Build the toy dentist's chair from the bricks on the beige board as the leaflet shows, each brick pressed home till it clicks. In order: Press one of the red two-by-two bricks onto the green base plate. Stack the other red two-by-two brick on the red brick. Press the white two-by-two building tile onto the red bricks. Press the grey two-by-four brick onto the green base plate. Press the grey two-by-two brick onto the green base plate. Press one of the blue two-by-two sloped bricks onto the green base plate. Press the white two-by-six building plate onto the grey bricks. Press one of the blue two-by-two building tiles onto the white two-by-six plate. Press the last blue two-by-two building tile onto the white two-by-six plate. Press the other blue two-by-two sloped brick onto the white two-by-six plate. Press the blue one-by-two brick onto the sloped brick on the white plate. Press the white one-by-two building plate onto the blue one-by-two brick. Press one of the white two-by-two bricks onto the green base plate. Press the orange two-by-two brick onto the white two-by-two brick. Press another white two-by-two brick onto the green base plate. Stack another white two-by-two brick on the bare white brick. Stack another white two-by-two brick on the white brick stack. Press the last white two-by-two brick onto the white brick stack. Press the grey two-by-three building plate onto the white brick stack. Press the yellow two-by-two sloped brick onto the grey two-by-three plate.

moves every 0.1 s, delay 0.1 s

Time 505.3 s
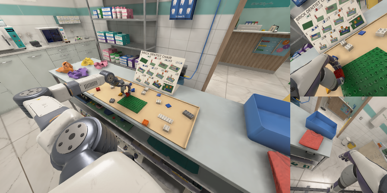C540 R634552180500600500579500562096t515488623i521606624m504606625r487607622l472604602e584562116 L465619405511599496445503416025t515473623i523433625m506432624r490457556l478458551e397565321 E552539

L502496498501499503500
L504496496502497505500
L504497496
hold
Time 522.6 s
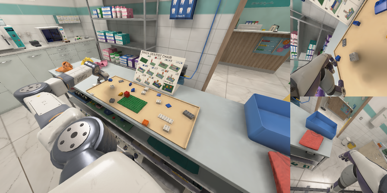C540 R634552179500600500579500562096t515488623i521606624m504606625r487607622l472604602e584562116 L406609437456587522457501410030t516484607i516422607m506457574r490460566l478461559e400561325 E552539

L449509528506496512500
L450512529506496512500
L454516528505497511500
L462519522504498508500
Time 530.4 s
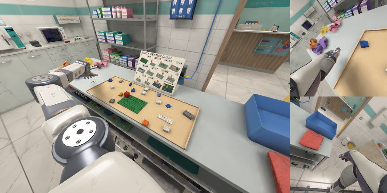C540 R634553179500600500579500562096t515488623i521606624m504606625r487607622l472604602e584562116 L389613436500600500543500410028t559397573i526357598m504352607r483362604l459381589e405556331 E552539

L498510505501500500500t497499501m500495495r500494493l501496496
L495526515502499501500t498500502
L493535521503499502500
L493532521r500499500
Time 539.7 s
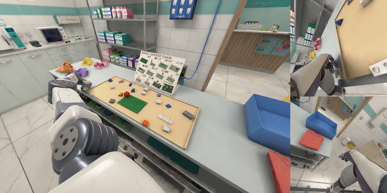C540 R634553180500600500579500562096t515488623i521606624m504606625r487607622l472604602e584562116 L367630436463592511471500404029t516483607i516423607m506456574r490460566l479461559e411565337 E552539

hold
hold
L499501501500500501500i500499501
L498502501t501495500i500505501e501508499
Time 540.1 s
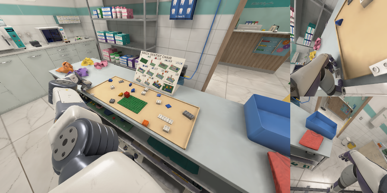C540 R634553180500600500579500562096t515488623i521606624m504606625r487607622l472604602e584562116 L367630436462592511471500404029t516483607i516423607m506456574r490460566l479461559e411565337 E552539

Lt502487500i501511501
Li502512500
Li501505500
Lt499503499i500502499
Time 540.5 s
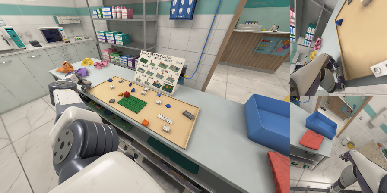C540 R634553180500600500579500562096t515488623i521606624m504606625r487607622l472604602e584562116 L367630436462592512471500404016t517474608i517430608m506456574r490460566l479461559e411567338 E552539

Lt499500498i501507497m500500497r500500498l500500498
L499503500t500495497i502511495r500500497l501500497
Lt501492497i502511496m500500497r500500497
Lt501489496i502513496m500500497r500500497l501499497
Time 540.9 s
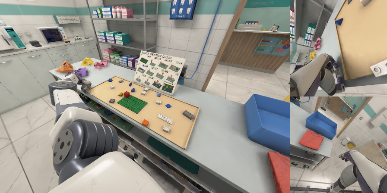C540 R634553179500600500579500562096t515488623i521606624m504606625r487607622l472604602e584562116 L367630436462592512471500404016t516475606i518433607m506456571r490460563l479461557e411567337 E552539

Lt502488496m500500497r500500497
Lm500500497r500500497l500500498
Lm500500497r500500497l500500498
Lm500500497l500500498
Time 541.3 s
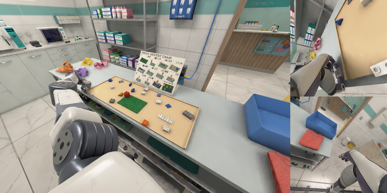C540 R634553180500600500579500562096t515488623i521606624m504606625r487607622l472604602e584562116 L367630436462592512471500404016t517475607i517433608m506456568r490460560l479460554e411567338 E552539

Li502513495m500500497r500499497l500499498
L499501500
L500498500m500499497l500499499
L501493501
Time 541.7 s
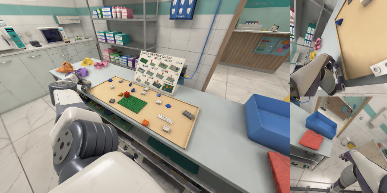C540 R634553179500600500579500562096t515488623i521606624m504606625r487607622l472604602e584562116 L367630436462592511471500404016t518475607i517433608m506456564r490459557l478459552e411567337 E552539

L503488502t500490496i502511495r500499499l500499499
L507485503t499494497i501507497
L512483503t499496498i501506498r500499499
L520484500500502500500r499499499
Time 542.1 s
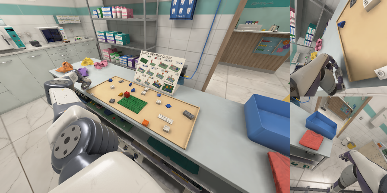C540 R634553179500600500579500562096t515488623i521606624m504606625r487607622l472604602e584562116 L370624437462592511471500404016t518475607i517433608m506455563r490458556l478458551e409563335 E552539

L530486494500504500500i501506497
L539488487501506500500r500499499
L545490484501507500500
L548494483500508499500t500494497i501507497r500499500
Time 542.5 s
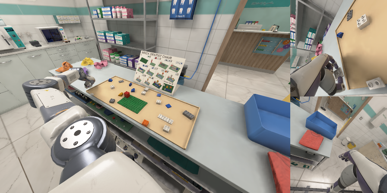C540 R634553179500600500579500562096t515488623i521606624m504606625r487607622l472604602e584562116 L384619433462591515464500407016t517475607i517433608m506455563r490457556l478458551e400557325 E552539

L548498484499508499500t500493497i501509496
L547501484499508499500t500492497i502510496
L547502484500507499500t500490496i502511495
L547503483500507499500t500489495i502512494
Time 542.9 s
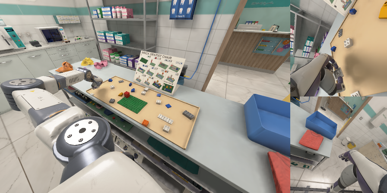C540 R634553179500600500579500562096t515488623i521606624m504606625r487607622l472604602e584562115 L403619427464592518454500411016t517475607i517433608m506455563r490457556l478458551e396553319 E552539

L547504483500508500500t500490496i502511495
L547506483499508500500t500491496i502510495
L547509484499508500500t500495497i501507497e499501498
L542512485499506499500t500496498i501506498e500503500
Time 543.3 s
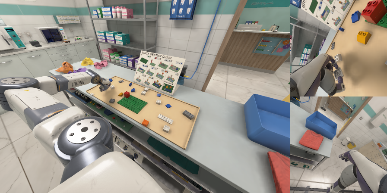C540 R634553179500600500579500562096t515488623i521606624m504606625r487607622l472604602e584562116 L421621420466591522445500416016t517475607i517433608m506455563r490457556l478458551e395551317 E552539

L534516488e502504504
L521516493500501500500e503504506
L511513497i501506497
L503509499
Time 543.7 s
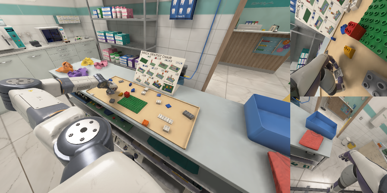C540 R634553180500600500579500562096t515488623i521606624m504606625r487607622l472604602e584562116 L431626417467591523443500418016t517475607i517433608m506455563r490457556l478458551e396553319 E552539

Lt501494497i501508497
Lt502493497i502509496
Lt502492497i502510496
Lt502491496i502512495
Lt502489496i502513494
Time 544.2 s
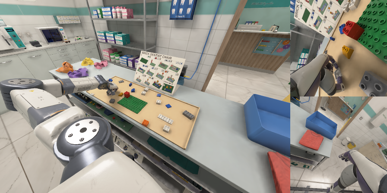C540 R634553180500600500579500562096t515488623i521606624m504606625r487607622l472604602e584562116 L431627417467592523443500418016t516475607i517433608m506455563r490457556l478458551e396553319 E552539

L501502500
L500500500t502491497i502511495
Lt501497499i501504499
Lt500501500i500499500
L500500500t500503500i500497500
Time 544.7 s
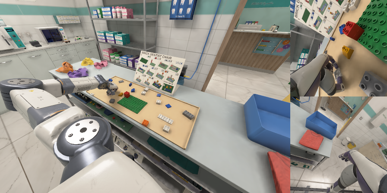C540 R634553179500600500579500562096t515488623i521606624m504606625r487607622l472604602e584562116 L431627417467592523443500418016t516475607i517433608m506455563r490457556l478458551e396553319 E552539

Lt499506500i499495500
Lt500507500i499491500m500501505r500500503l500500502
Li499494500m500502507r500503506l501502505
Lm500502508r500501504l500501503
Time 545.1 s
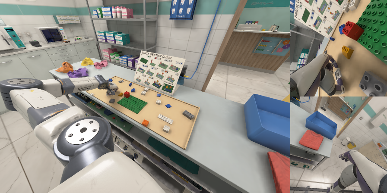C540 R634553179500600500579500562096t515488623i521606624m504606625r487607622l472604602e584562115 L431627417467592523443500418026t515482607i516425608m506456566r490457558l478458552e396553319 E552539

L499499501i500499500m500500506r500502505l501502505
L500495501m500499504r500501505
L501489499501500501500r500502503
L507482495505500508500r500500502l500500502
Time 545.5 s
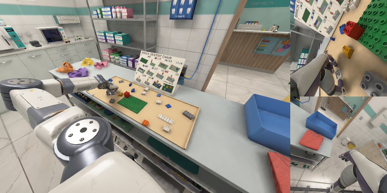C540 R634553179500600500579500562096t515488623i521606624m504606625r487607622l472604602e584562115 L431626417467592523443500418028t516483607i516424608m506456573r490460565l479461558e396553318 E552539

L513477490510499515500t501499500i500501500m500500501
L518479488509499513500
L518486488
L511495493501500502500
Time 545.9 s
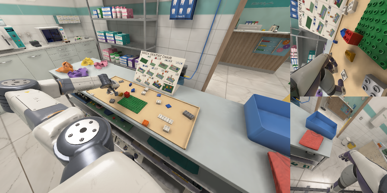C540 R634553180500600500579500562096t515488623i521606624m504606625r487607622l472604602e584562116 L436617413454583532444500417027t516482607i516424608m506456574r490460566l478461559e395553317 E552539

hold
hold
hold
hold
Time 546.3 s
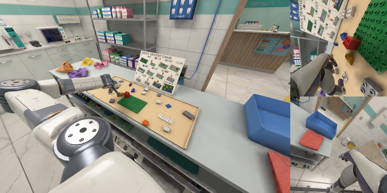C540 R634553179500600500579500562096t515488623i521606624m504606625r487607622l472604602e584562115 L438617412453582532443500418027t517482607i516424608m506456574r490460566l478461559e395553317 E552539

L493511504499503499500
L486521508498505498500
L484525510e500503501
L488521508
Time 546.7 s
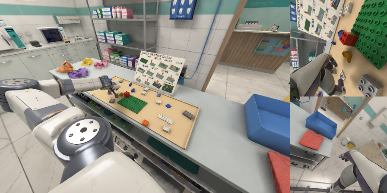C540 R634553179500600500579500562096t515488623i521606624m504606625r487607622l472604602e584562116 L434623415456584532440499420027t517482607i516424608m506456574r490460566l478461559e395553317 E552539

L493515506
L496510503
L499505501
L499503500
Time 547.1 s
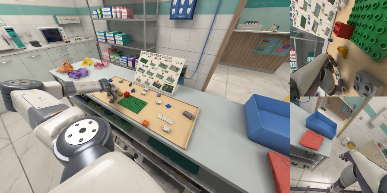C540 R634553180500600500579500562096t515488623i521606624m504606625r487607622l472604602e584562116 L432627417456584533440500420027t516482607i516424608m506456574r490460566l478461559e396554319 E552539

hold
Lt501494500i501506500
Lt501488500i501512500
hold
Li501505500
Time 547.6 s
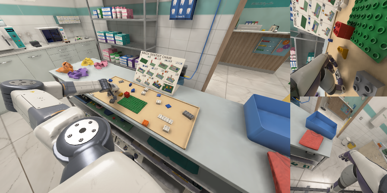C540 R634553179500600500579500562096t515488623i521606624m504606625r487607622l472604602e584562116 L432627417456584533440500420016t517474607i517430608m506456574r490460566l478461559e396554319 E552539

Lt500501500i500501499
Lt500503498i501506497m500500499r500500499l501500499
Lt500499497i502511495m500500497r500500497l501500497
Lt500494497i502513495
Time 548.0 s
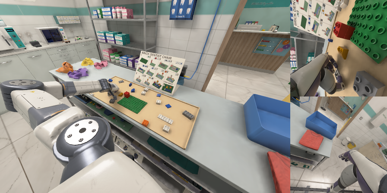C540 R634553179500600500579500562096t515488623i521606624m504606625r487607622l472604602e584562116 L432627417456584533440500420016t517475606i517432607m506456574r490460565l479461559e396554319 E552539

L499501499i502510497m500500497r500500497l501500497
L499496499t501489497i502513496m500500497r500500497l500500498
L499489500t501489496m500500497l500500498
L499479500t501490496i502512496m500500497r500500497l500500498
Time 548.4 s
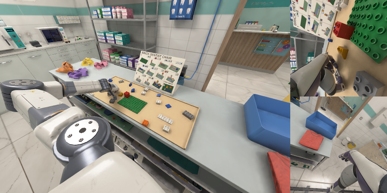C540 R634553179500600500579500562096t515488623i521606624m504606625r487607622l472604602e584562115 L432626416456584533440500420016t517475607i517433608m506456569r490460561l479461555e395553318 E552539

L500474499t500494497i501508497m500500497l500499498
L500481499t500496498i501507498m500500497r500499497l500499498
L500492500m500500497l500499498
Lm500500497
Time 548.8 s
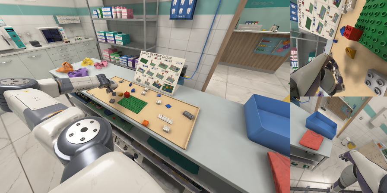C540 R634553180500600500579500562096t515488623i521606624m504606625r487607622l472604602e584562116 L431619416456584533440500420016t517475607i517433608m506456566r490459558l479460553e395551317 E552539

Lm500499498r500499499l500499499
hold
L499499500498499497500
L499499500494498491500r499499499
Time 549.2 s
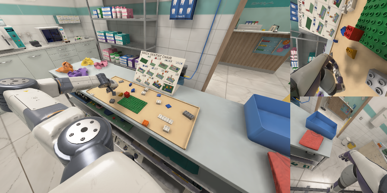C540 R634553179500600500579500562096t515488623i521606624m504606625r487607622l472604602e584562115 L432619416456584532440499420016t517475607i517433609m506455563r490459557l478459551e395551317 E552539

L498499500490497486500e500497499
L498499499489496484500
L498498498489496484500
L499498498489496484500
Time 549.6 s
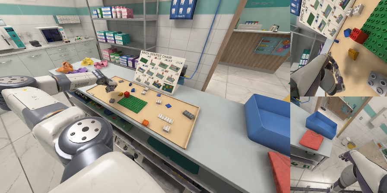C540 R634552179500600500579500562096t515488623i521606624m504606625r487607622l472604602e584562116 L432618415471594519443500417016t517475607i517433609m506455563r490458556l478459551e395549317 E552539

L499499498489496484500
L499500498489496483500
L498500498490496483500
L498500498490496483500
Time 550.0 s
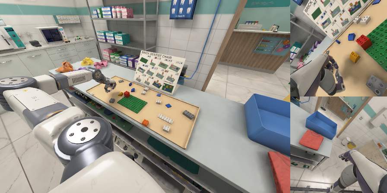C540 R634552179500600500579500562096t515488623i521606624m504606625r487607622l472604602e584562116 L432617414493600504448499415016t517475607i517433609m506455563r490458556l478459551e395552317 E552539

L499500498491496483500
L499500498491496483500
L498501498491496483500
L498501498491496483500
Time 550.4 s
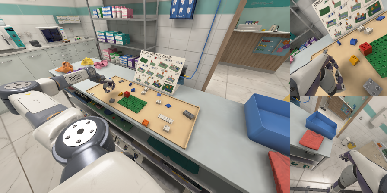C540 R634552179500600500579500562096t515488623i521606624m504606625r487607622l472604602e584562116 L432617413516598491453500412016t517475607i517433609m506455563r490458556l478459551e395557318 E552539

L498502498491496483500
L499502497491496483500
L498502497491496482500
L498502497492496482500
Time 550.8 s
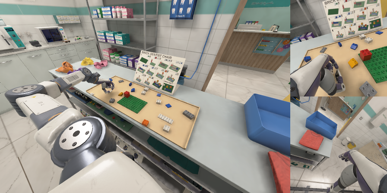C540 R634552179500600500579500562096t515488623i521606624m504606625r487607622l472604602e584562116 L433618411540590481457500410016t517475607i517433609m506455563r490458556l478459551e397562320 E552539

L498503498492496482500
L498503498493496483500e505518504
L498503498493496482500
L498504498493496482500e508526503
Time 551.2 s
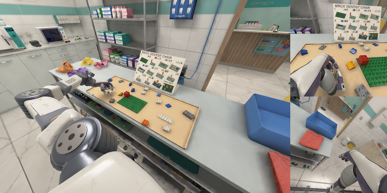C540 R634552179500600500579500562096t515488623i521606624m504606625r487607622l472604602e584562116 L432618410561575475462500407016t517475607i517433609m506455563r490458556l478459551e399569321 E552539

L499505499494497486500e508524504
L500507500e506518502
L499506500500500500500e502508500
L497504500502500506500t499495498i501508497r500499499e499505496
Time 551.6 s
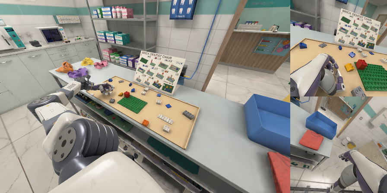C540 R634553179500600500579500562096t515488623i521606624m504606625r487607622l472604602e584562116 L433620410573562473465500406016t518475607i517433608m506455563r490458556l478459551e401576322 E552539

L496503501503500509500t499493497i502509496e497502494
L496503502503500511500t499492497i502510496
L495503502504500511500t499491496
L495502502504500511500t499489495i501512495
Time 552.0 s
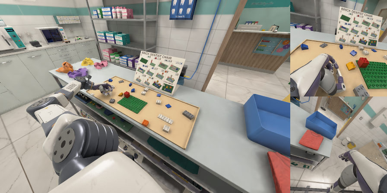C540 R634553180500600500579500562096t515488623i521606624m504606625r487607622l472604602e584562116 L431621410566571476465500406016t518476607i518434608m506455563r490457556l478459551e399576320 E552539

L495503502504500511500t499488494i501513494
L496503503504500511500
L496503502504500511500t499489495
L497503502504500511500
